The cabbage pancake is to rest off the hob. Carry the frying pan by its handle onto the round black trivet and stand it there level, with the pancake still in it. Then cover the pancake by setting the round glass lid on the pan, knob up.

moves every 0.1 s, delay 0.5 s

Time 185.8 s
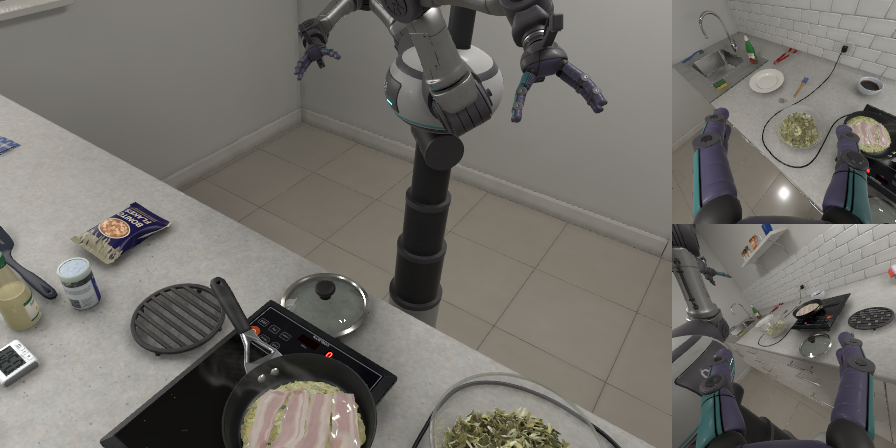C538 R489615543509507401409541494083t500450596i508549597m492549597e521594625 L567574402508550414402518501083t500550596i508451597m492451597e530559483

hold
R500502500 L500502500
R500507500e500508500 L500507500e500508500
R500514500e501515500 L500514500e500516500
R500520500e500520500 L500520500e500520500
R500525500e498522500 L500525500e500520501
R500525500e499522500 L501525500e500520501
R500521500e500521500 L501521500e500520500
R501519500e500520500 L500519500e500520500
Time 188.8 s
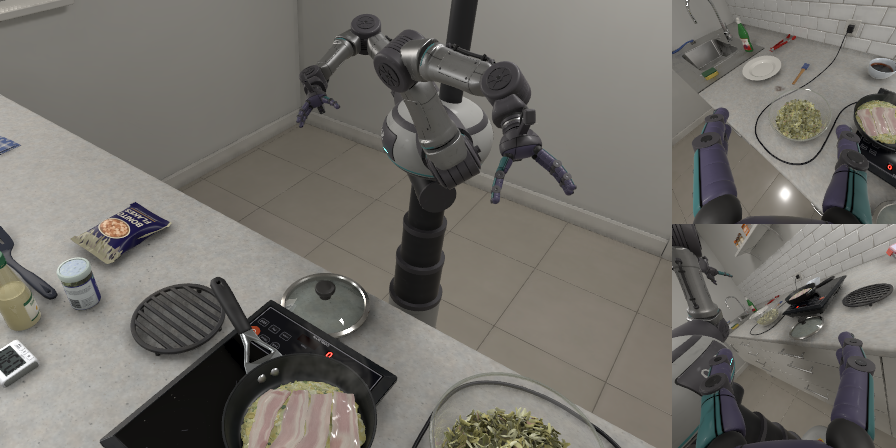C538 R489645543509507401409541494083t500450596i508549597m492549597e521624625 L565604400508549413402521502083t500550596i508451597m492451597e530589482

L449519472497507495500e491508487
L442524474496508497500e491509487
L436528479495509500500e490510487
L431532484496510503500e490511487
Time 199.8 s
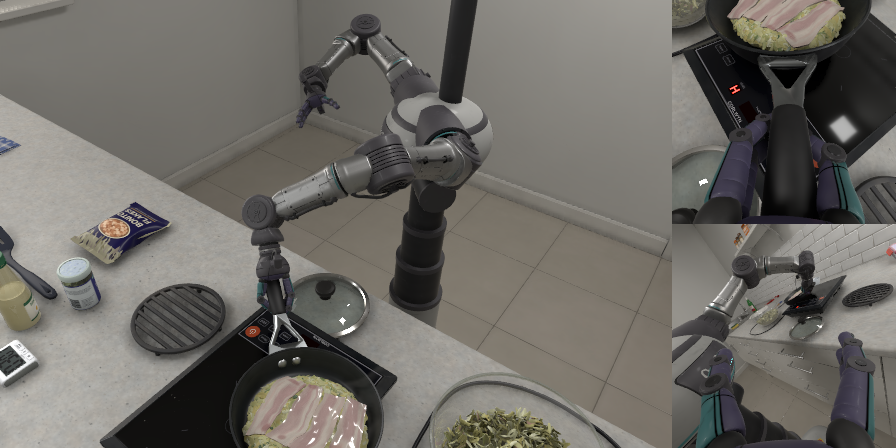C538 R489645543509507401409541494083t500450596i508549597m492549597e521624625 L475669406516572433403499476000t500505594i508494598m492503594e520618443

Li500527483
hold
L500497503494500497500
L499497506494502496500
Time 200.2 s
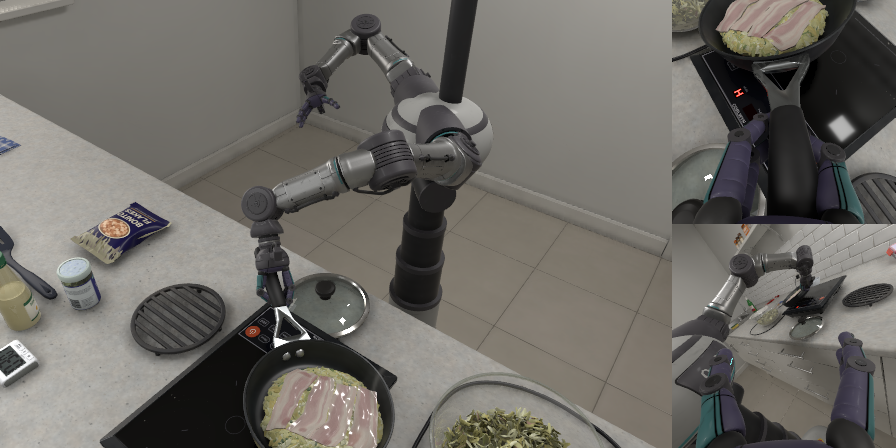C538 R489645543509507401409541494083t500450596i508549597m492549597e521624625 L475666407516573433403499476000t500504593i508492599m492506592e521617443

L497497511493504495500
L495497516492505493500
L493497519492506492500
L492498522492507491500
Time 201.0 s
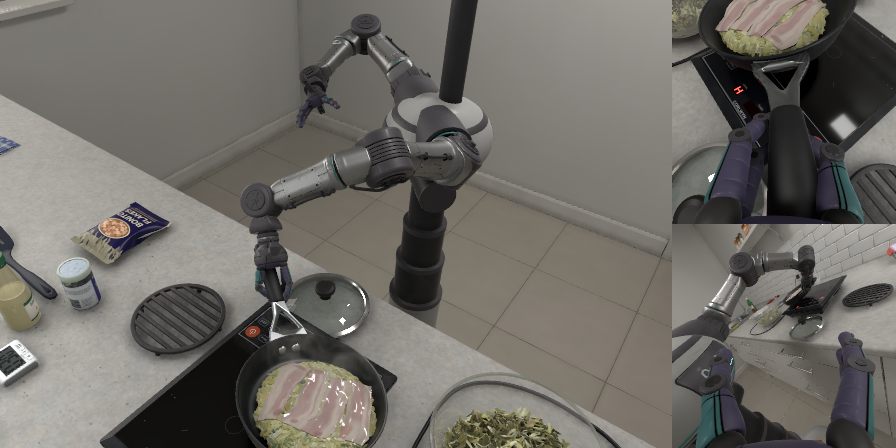C538 R489645543509507401409541494083t500450596i508549597m492549597e521624625 L474666411516570430402503481000t500503593i508492599m492510590e519616445

L498498507
L499497504492500497500
L500496502491500498500
L501496501492500499500
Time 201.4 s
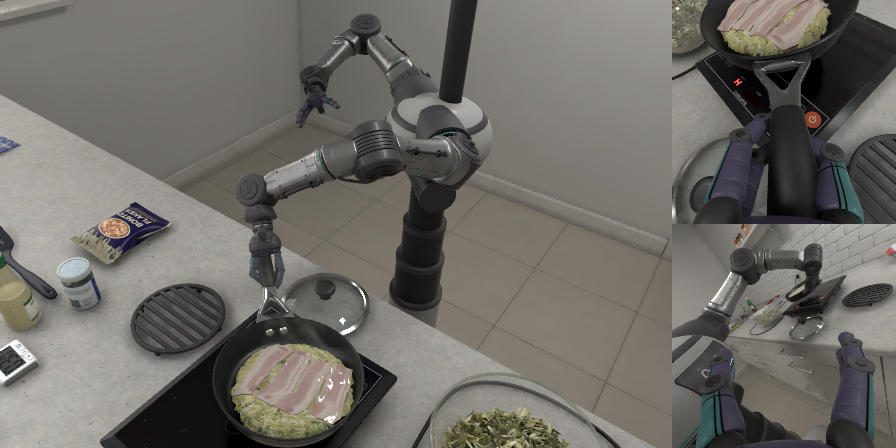C538 R489645543509507401409541494083t500450596i508549597m492549597e521624625 L470666419515565426401513492000t500503593i508493599m492510590e515616450

L501497501493500499500
L501497501493500499500
L501497501493500499500
hold
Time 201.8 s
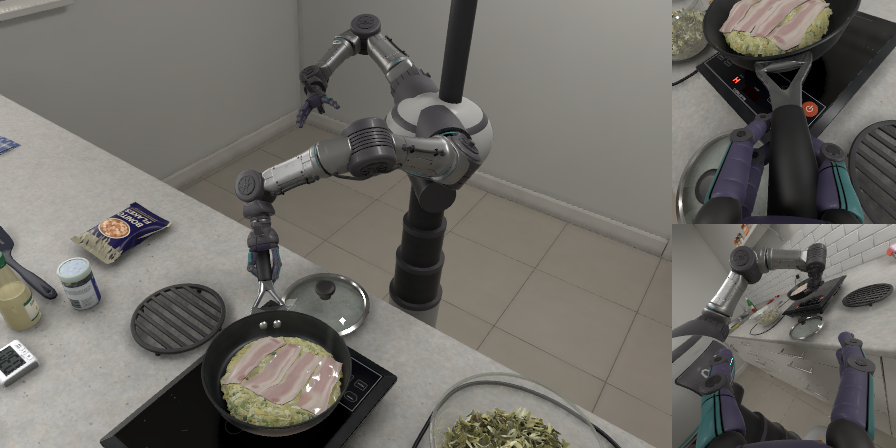C538 R489645543509507401409541494083t500450596i508549597m492549597e521624625 L469667422515563424402517495000t500503593i508494599m492510590e513616453

hold
L498497507493502498500
L496497513493505498500
L493497521494509498500
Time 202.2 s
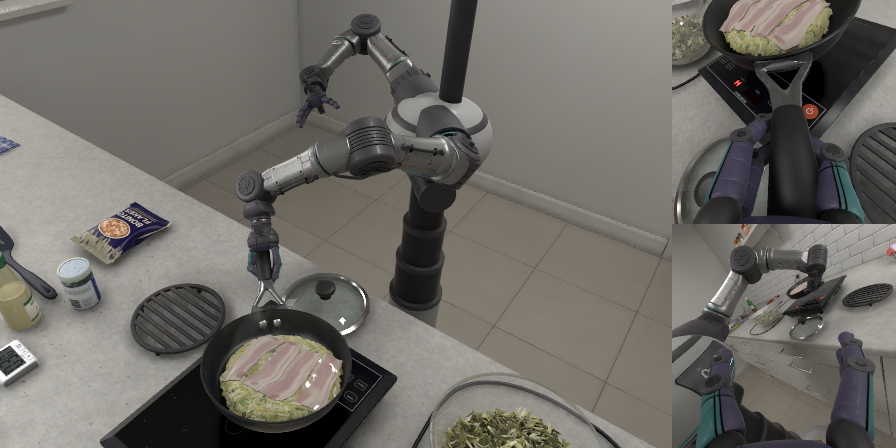C538 R489645543509507401409541494083t500450596i508549597m492549597e521624625 L469667422515561422402517495000t500503593i508494599m492510590e513616453

L490497527494513498500
L487497533494516498500
L486497537495517499500
L486497539495518499500
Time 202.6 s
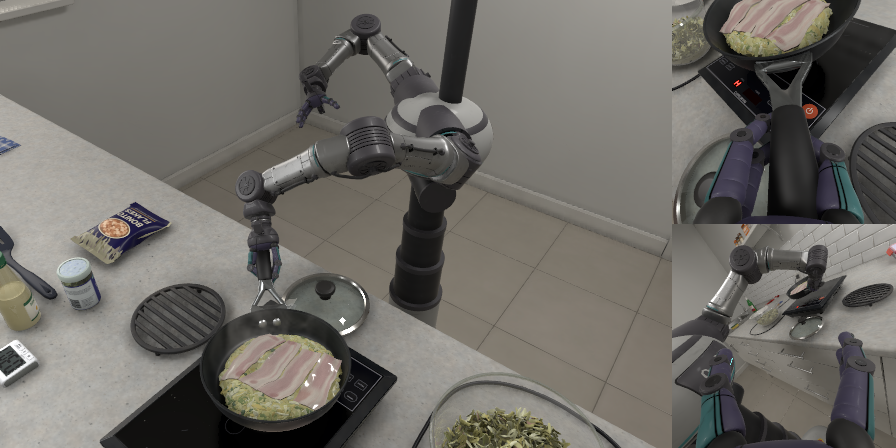C538 R489645543509507401409541494083t500450596i508549597m492549597e521624625 L469667423514560421402517496000t500503593i508494599m492510590e513616454

L486497539494518499500
L485497538494518499500
L485498538495518499500
L486501537495517500500
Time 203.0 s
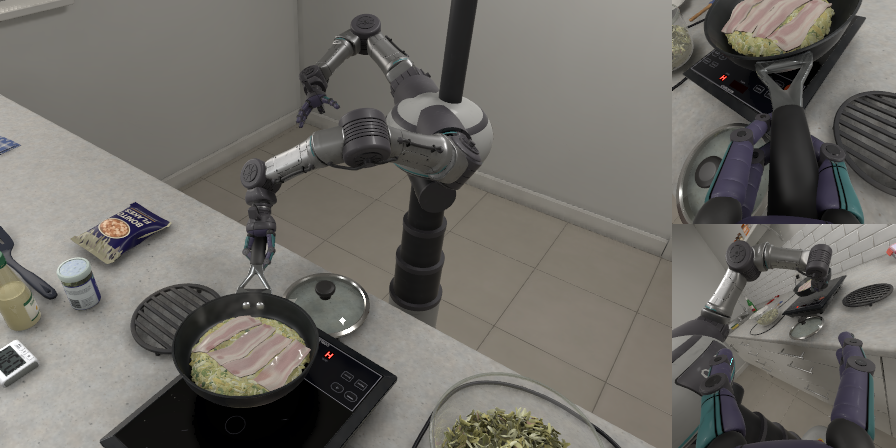C538 R489645543509507401409541494083t500450596i508549597m492549597e521624625 L464667434500560420403519514000t500503593i508494599m492510590e512614458

L487506534495516501500
L490517526495512501500
L494526517495508502500
L497528509495504502500
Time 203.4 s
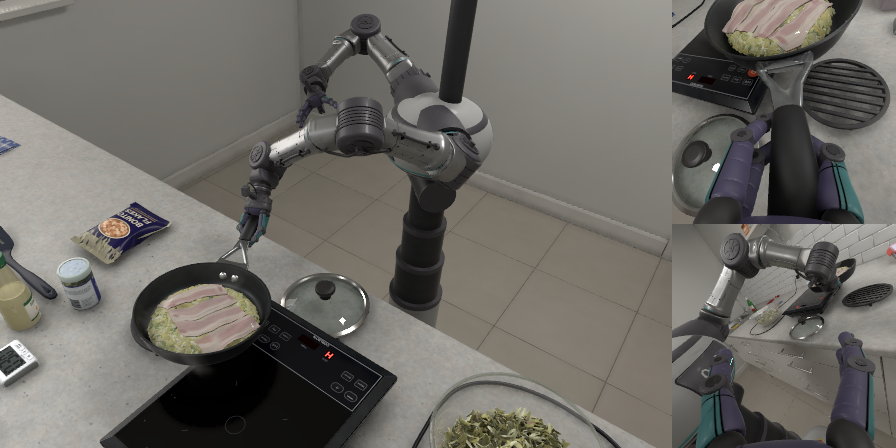C538 R489645543509507401409541494083t500450596i508549597m492549597e521624625 L457667451479561423411520541000t500503593i508494599m492511590e510612465

L500525503
L501519501
L501513501
L501508501
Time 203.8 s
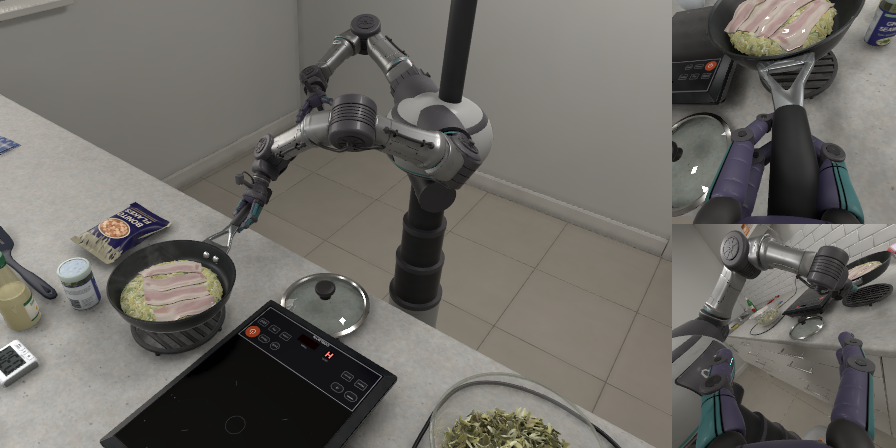C538 R489645543509507401409541494083t500450596i508549597m492549597e521624625 L451672466463562431424522561000t500503593i508495598m492511590e507615471

L501505500496500504500
L501501500496500505500
hold
L501499500
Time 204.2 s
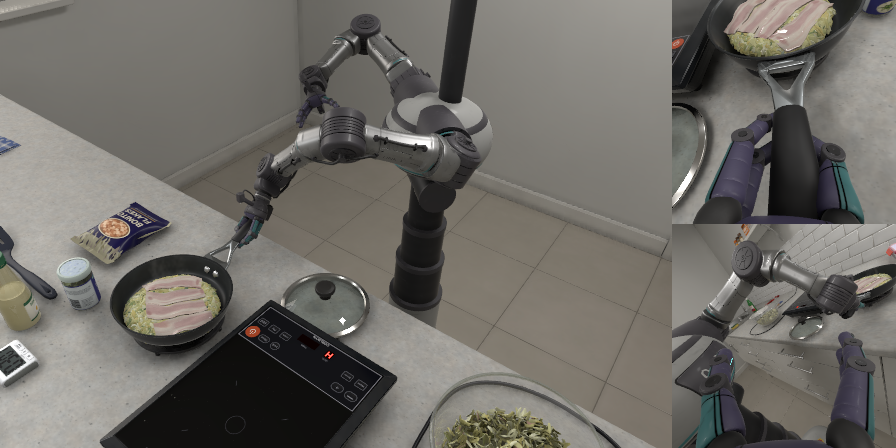C538 R489645543509507401409541494083t500450596i508549597m492549597e521624625 L450684468461563432426523563000t500504593i508495599m492511590e503622473

hold
L500501500502500501500t500484490i500519489m500505497
Lt500494497i500507497m500502499
Lt500501501i500499501m500499500
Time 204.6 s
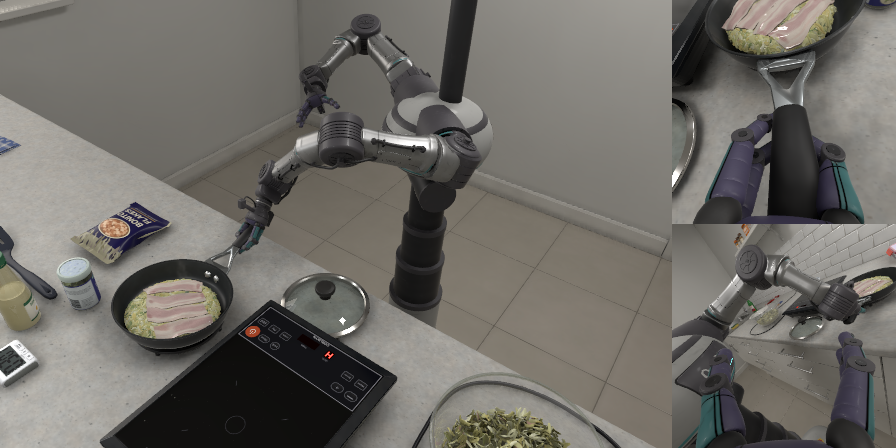C538 R489645543509507401409541494083t500450596i508549597m492549597e521624625 L450687468460562432426521564000t500503593i508495598m492511590e502624474

Lt500502500i500498500
Lt500501500i500498500m500499499
Lt500502500
Lt500504500i500498499m500496500
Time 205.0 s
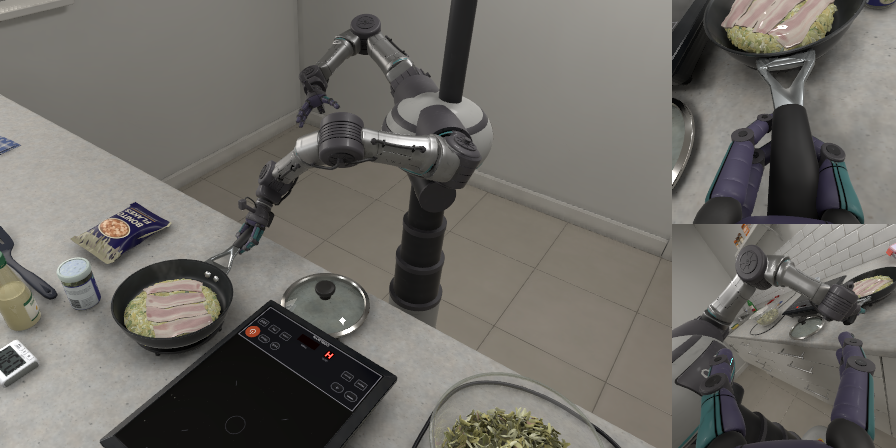C538 R489645543509507401409541494083t500450596i508549597m492549597e521624625 L450688468460564434426520564000t500502593i508496598m492511590e502624473

Lt500510502i500493498m500488503
Lt500518503i500488497m500480506
Lt500526504i500487498m500475508
Lt500529501i500489499m500474506
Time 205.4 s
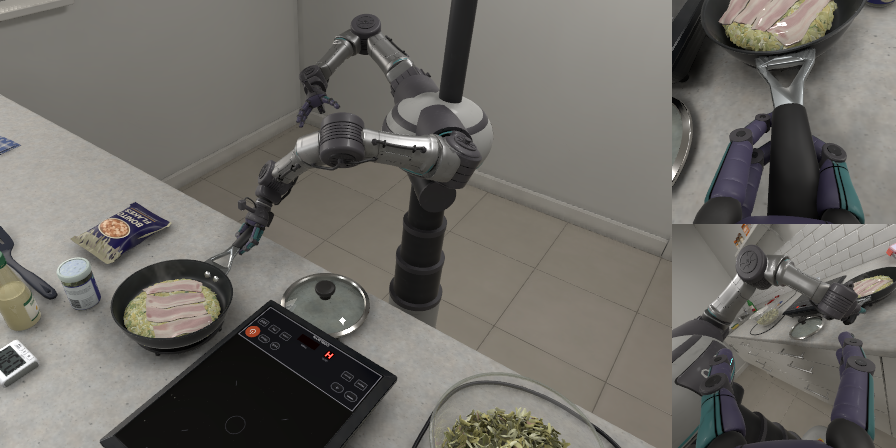C538 R489645543509507401409541494083t500450596i508549597m492549597e521624625 L450688468460564434426519564000t500504593i508493599m492510590e503624473

Lt500516500i500490500m500479502
Lt500508500i500490500m500482500
Lt500501501
Lm500493500
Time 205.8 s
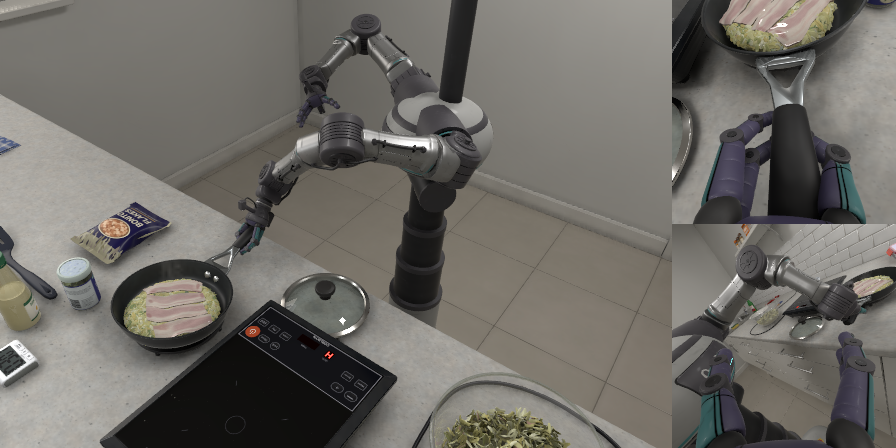C538 R489645543509507401409541494083t500450596i508549597m492549597e521624625 L450688468460563434426520564001t500509593i508488597m492505590e502624473

Lt500498500
Lt500497500
Lt500497500
hold
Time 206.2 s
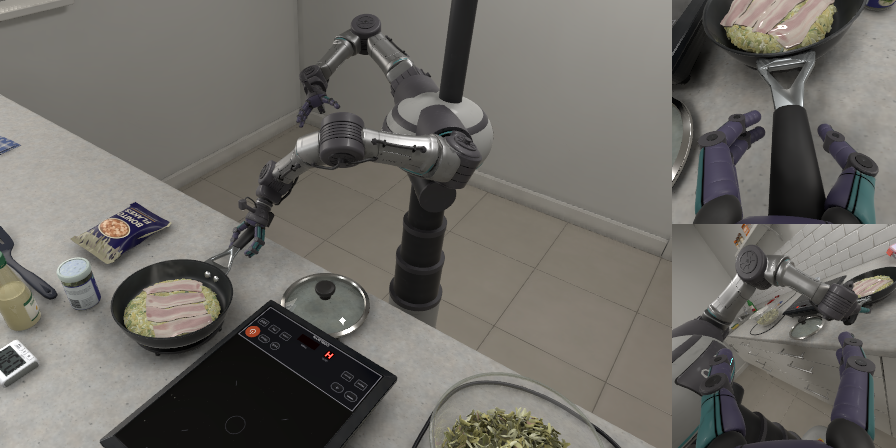C538 R489645543509507401409541494083t500450596i508549597m492549597e521624625 L450687468459563434426519564047t500534595i508475596m492477596e502624473

hold
L502493502t500503500i500496500m500496500
L503484504t500507500i500493500m500492500
L505473507t500510500i500490500m500490500
L507466508500499501500t500511500i500489500m500489500
L514464503500497502500t500509500i500489500m500489500
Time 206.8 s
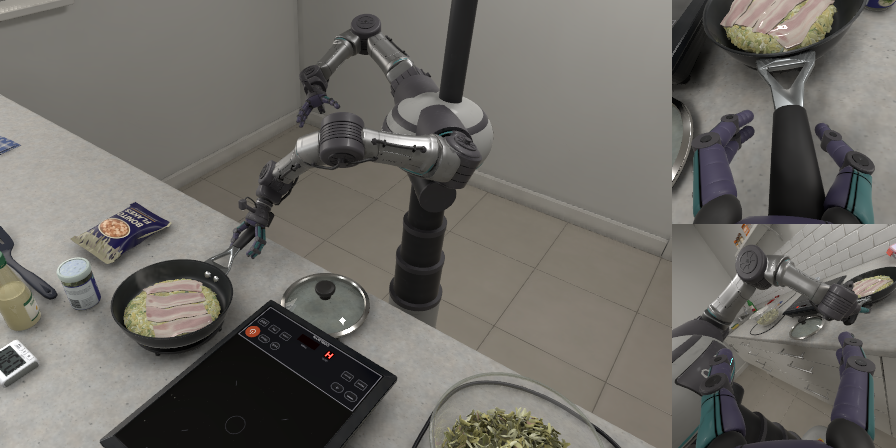C538 R489645543509507401409541494083t500450596i508549597m492549597e521624625 L450687468459562433426519564050t500531596i508470596m492470596e502624473

L521468495501494502500t500507500i500492500
L530479482502490503500t500504500
L537490471502486504500
L540498468502484505500
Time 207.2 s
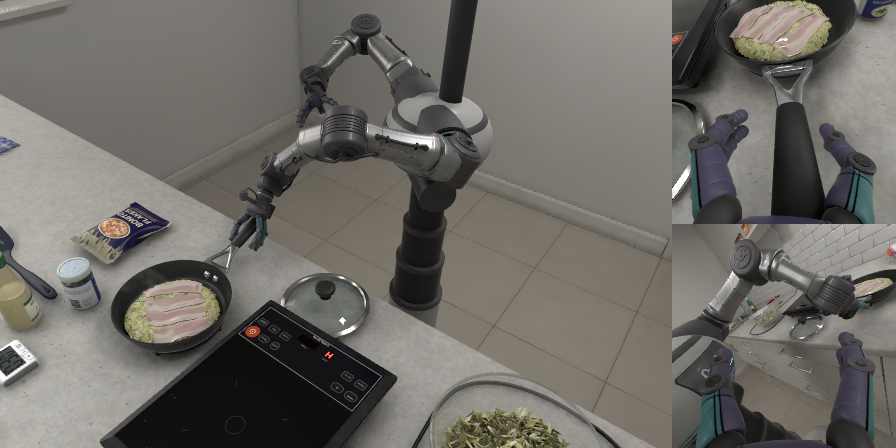C538 R489645543509507401409541494083t500450596i508549597m492549597e521624625 L451681470459562433426519564062t500537596i508464596m492464597e504619473

L540502468502485505500
L541504469502485505500
L541506471502485505500
L539508475502487504500
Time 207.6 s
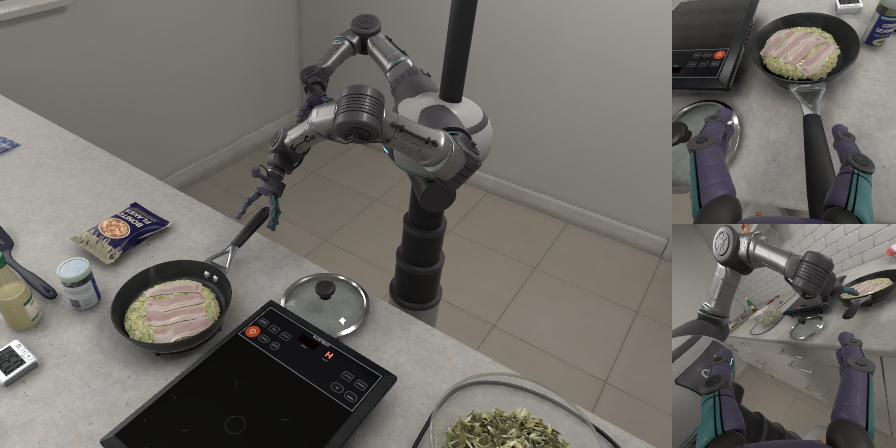C538 R489645543509507401409541494083t500450596i508549597m492549597e521624625 L460668467463562431419516557083t500547596i508453596m492453597e511608469

L535509478501489504500
L526507484501492503500
L516504490501494502500
L508502495
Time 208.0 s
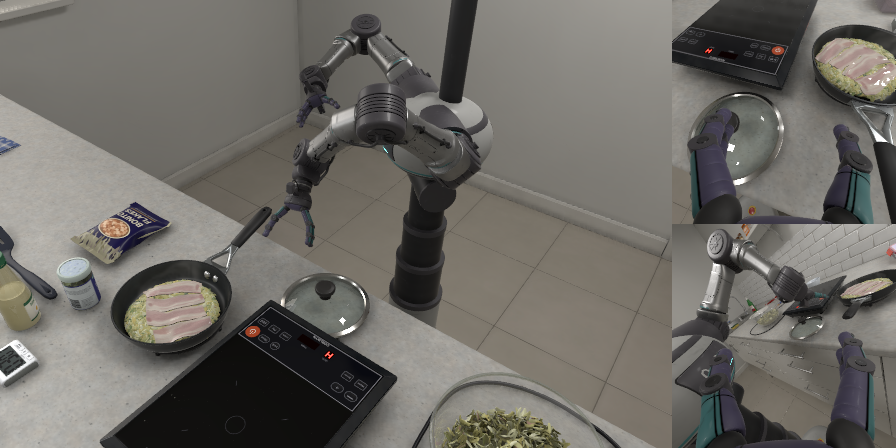C538 R489645543509507401409541494083t500450596i508549597m492549597e521624625 L478668453475562426407507537083t500548596i508453596m492453597e520604457

hold
hold
hold
L500506498t500496500i500504500m500504500
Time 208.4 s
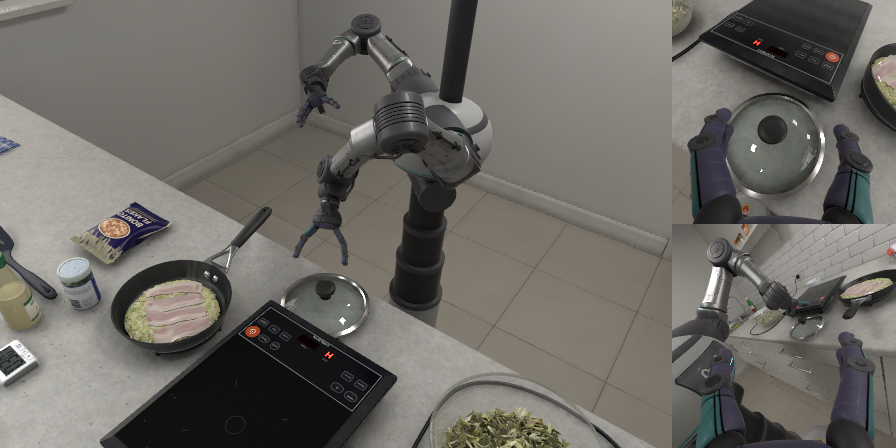C538 R489645543509507401409541494083t500450596i508549597m492549597e521624625 L493672443484563424402501521083t500548596i508453596m492453597e527604449

L500513496t500493500i500508500m500507500
L500520495t500490500i500510500m500510500
L500524495t500490500i500511500m500510500
L500522495t500492500i500511500m500511500
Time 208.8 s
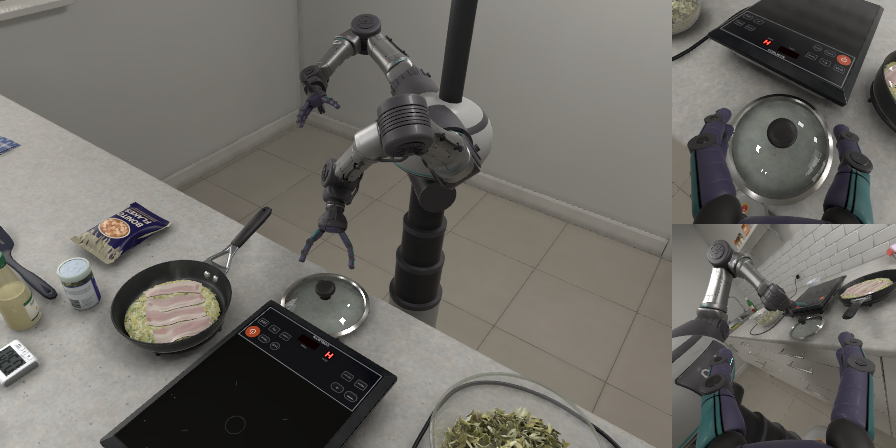C538 R489645543509507401409541494083t500450596i508549597m492549597e521624625 L495672442486563424402500518083t500548596i508453596m492453597e528604448

L499518496t500494500i500511500m500511500
L499514497t500495500i500511500m500512500
L500511497t500494500i500512500m500512500
L500506498t500493500i500505500m500507500
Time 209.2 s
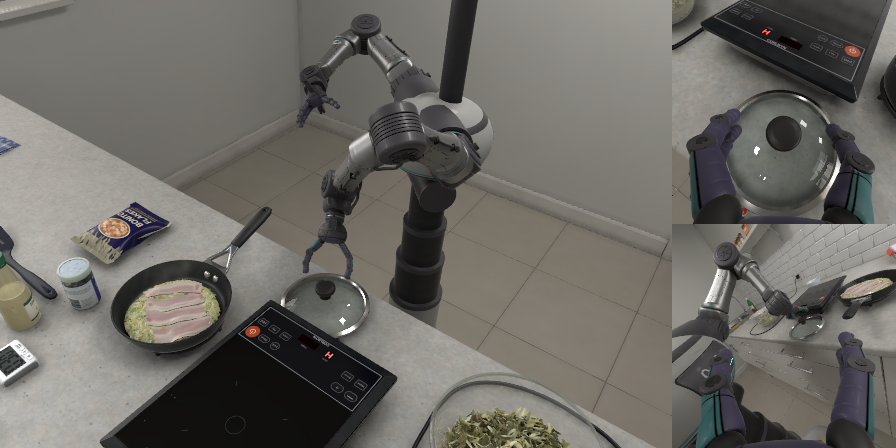C538 R489645543509507401409541494083t500450596i508549597m492549597e521624625 L495679440486563424402500518067t500540596i508461597m492461597e525607447

Lt500492500i500505500m500505500
L501500500t500492500i500504500m500504500
Lt500500499i500501500m500501500
Lt500492498i500506498m500506498
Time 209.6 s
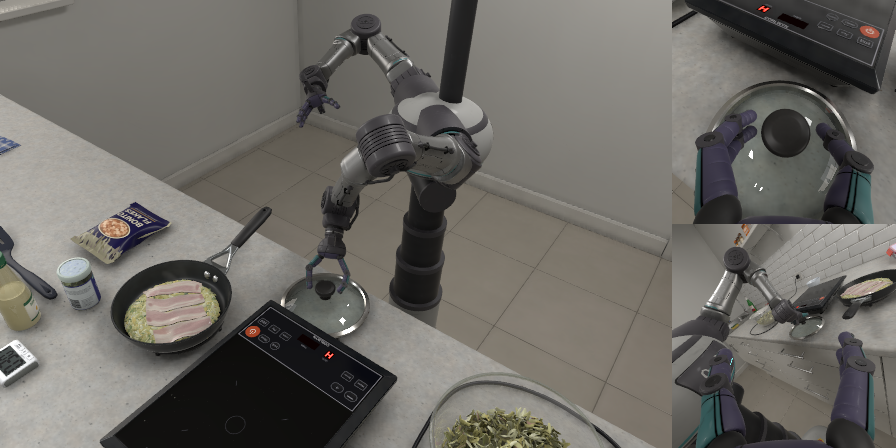C538 R489645543509507401409541494083t500450596i508549597m492549597e521624625 L495687438486563424402500518046t500532596i508474597m492474597e520613447

L500500500t500481494i500515495m500514495
Lt500471489i500522492m500521492
Lt500477491i500519493m500516494
Lt500481494i500518495m500514496
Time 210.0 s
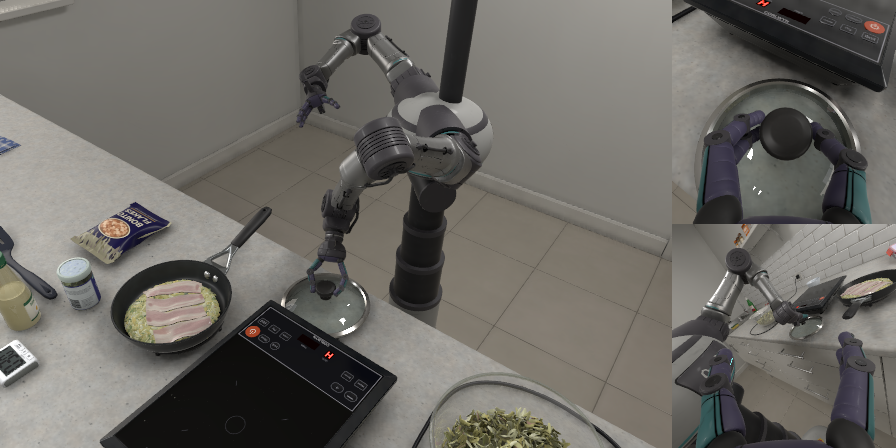C538 R489645543509507401409541494083t500450596i508549597m492549597e521624625 L495688438486563424402500518034t500525597i508479597m492481597e519614447

Lt500483494i500517495m500513496
Lt500484495
Li500517495m500513496
hold
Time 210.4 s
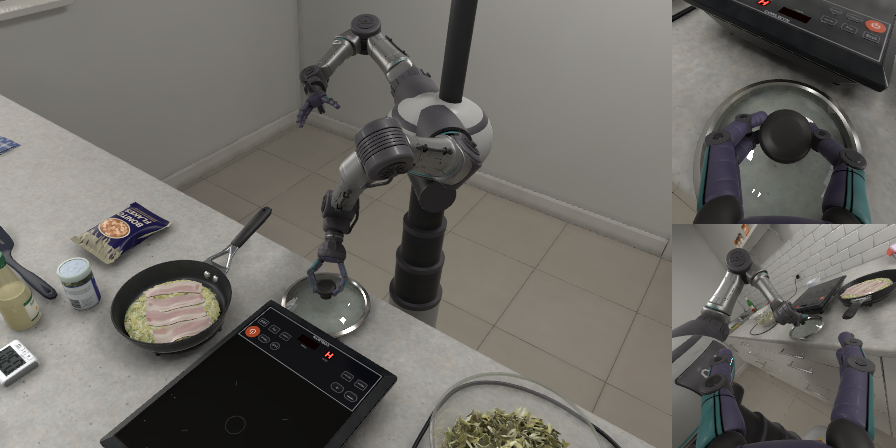C538 R489645543509507401409541494083t500450596i508549597m492549597e521624625 L495688438486563424402500518027t500521595i508482596m492485596e519614447

Li500516495m500512496
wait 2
L500493503
L501487506
L502481507
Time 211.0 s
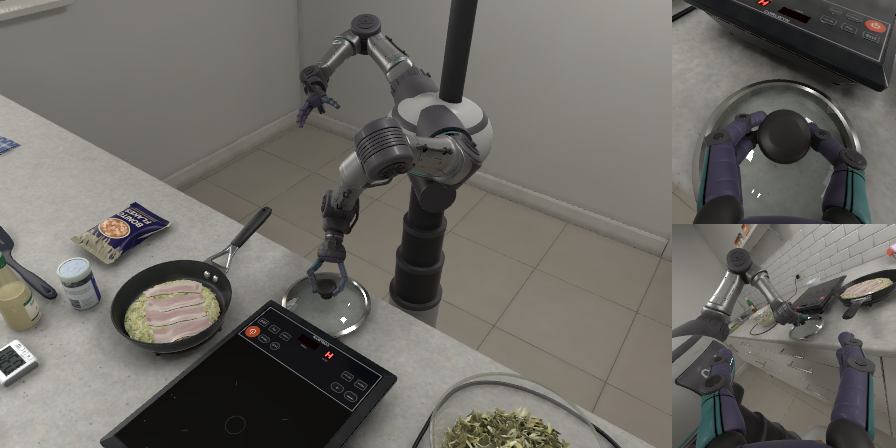C538 R489645543509507401409541494083t500450596i508549597m492549597e521624625 L495688438486563424402500518028t500522595i508481596m492484596e519614447

L501475507t500482494i500518494m500514495
L500471504t500480493i500520493m500516494
L500471501t500477491i500521492m500518493
L501477501i500522492
L501485501
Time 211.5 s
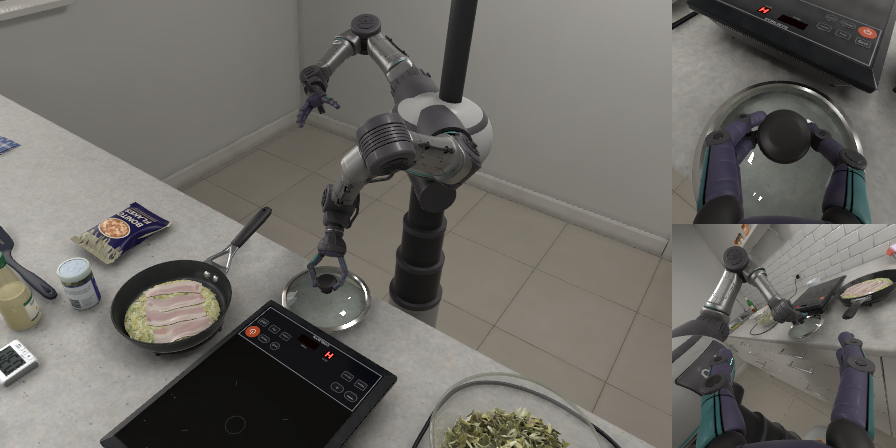C538 R489645543509507401409541494083t500450596i508549597m492549597e521624625 L495684439485563424402500519028t500522595i508481596m492484596e520612447

L500492500i500521492
hold
Lt500478493i500520493m500517494
hold
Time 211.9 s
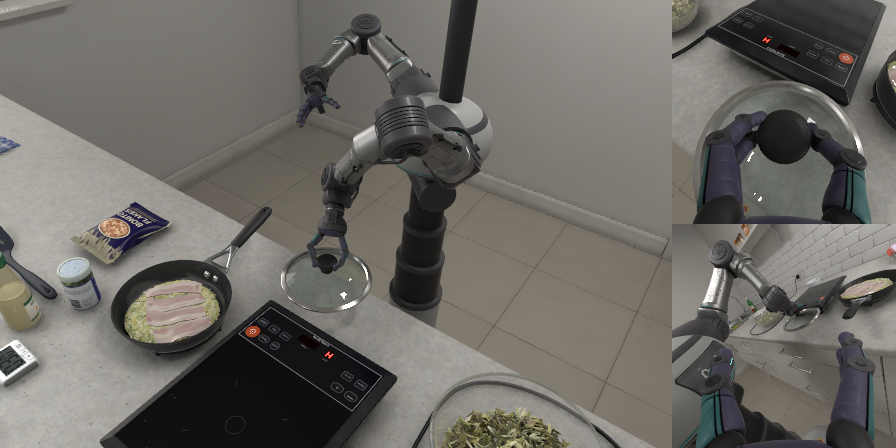C538 R489645543509507401409541494083t500450596i508549597m492549597e521624625 L495672441485563424402500519028t500522595i508481596m492485596e527604448

hold
hold
L494496499500503500500t500480493i500519494m500515494
L486492498500506500500
L477489496500510500500t500481494i500518494
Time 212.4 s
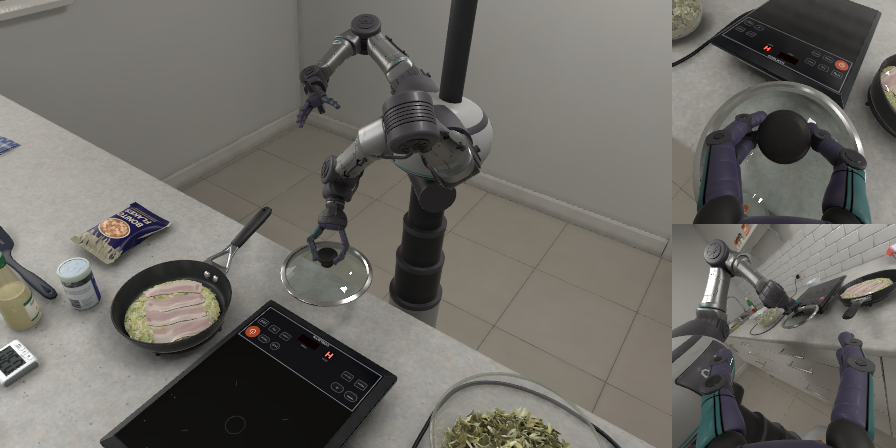C538 R489645543509507401409541494083t500450596i508549597m492549597e521624625 L495670441486563424402500519028t500522596i508481596m492485596e530602448

L469487494499514500500m500514494
L463488493499516500500
L459490493500517500500
L457493493500518500500
L457497492500518500500
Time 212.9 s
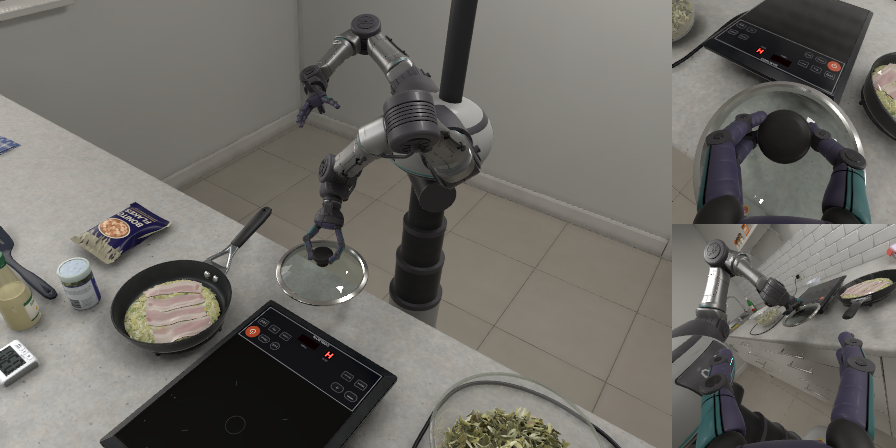C538 R489645543509507401409541494083t500450596i508549597m492549597e521624625 L492668440482563424403500523028t500522596i508481597m492485597e530602448

L456498492500518500500
L456499492500518500500t500480493i500519493m500515494
L456499492500518500500
L456499492500518500500
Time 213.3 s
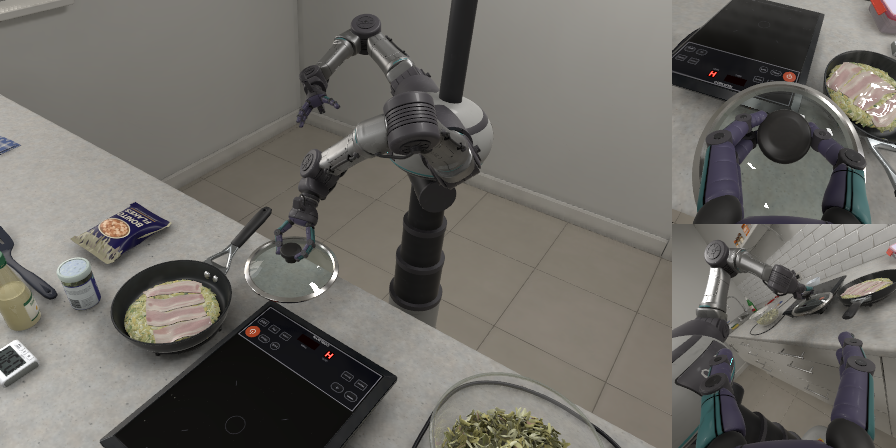C538 R489645543509507401409541494083t500450596i508549597m492549597e521624625 L476664437465562430411500545028t500522596i508481597m492484596e530603447

L456500492500518500500
L456500493500518501500
L458502493500517500500
L461506494500516500500
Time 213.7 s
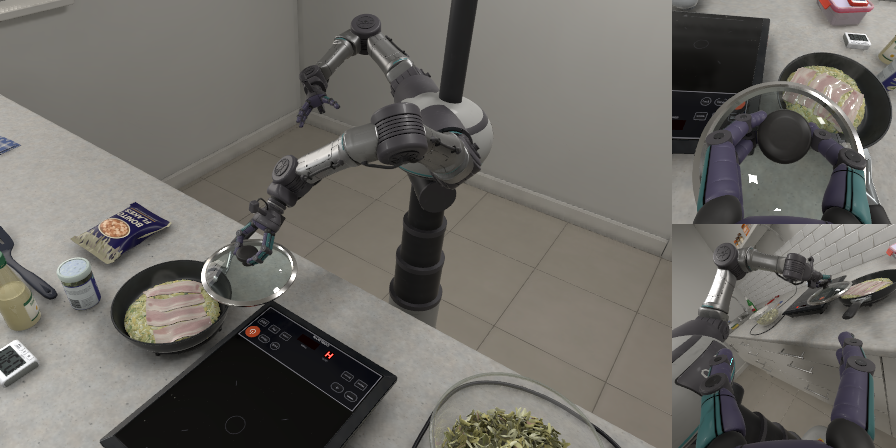C538 R489645543509507401409541494083t500450596i508549597m492549597e521624625 L456663434448562442426501567028t500522596i508481597m492485596e525608447

L470515495500513501500
L482524496500508501500
L492524498500504500500
L498518500
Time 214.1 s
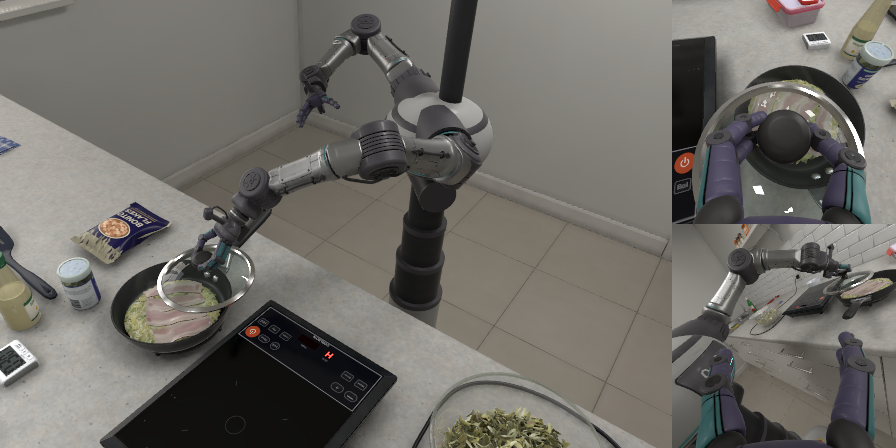C538 R489645543509507401409541494083t500450596i508549597m492549597e521624625 L436663431434562458447501585028t500522596i508481596m492485596e516617448

L500513501
L500510500
L500506500
hold
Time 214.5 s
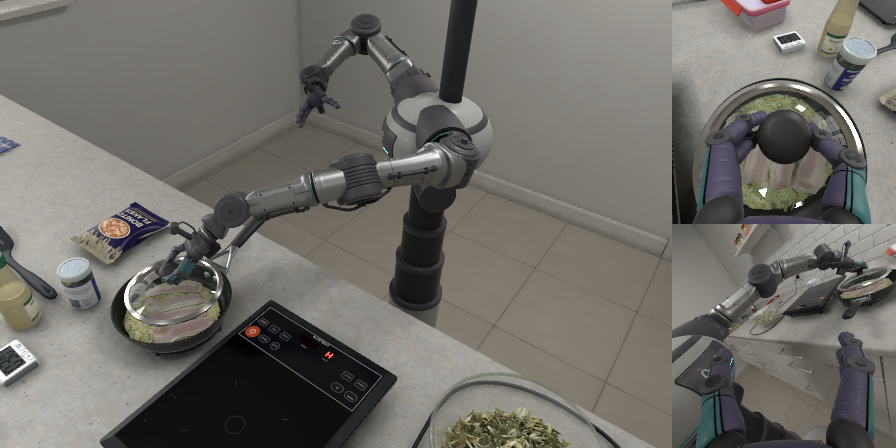C538 R489645543509507401409541494083t500450596i508549597m492549597e521624625 L422669428427562470464502593028t500522596i508481596m492485596e508634453

L501501500
Lt500487496i500515495m500511497
Lt500493499i500511497m500507499
L500500500t500496500i500508498m500505500
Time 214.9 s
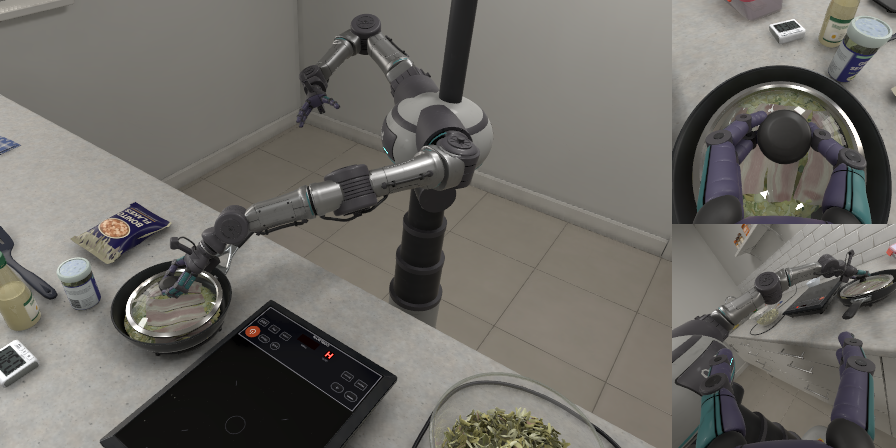C538 R489645543509507401409541494083t500450596i508549597m492549597e521624625 L422676428427562471465502594028t500522596i508481596m492485596e506640454

Lt500497499i500503499m500502499
Lt500498499i500500499m500500499
Lt500499499i500499500m500499500
Lm500499500
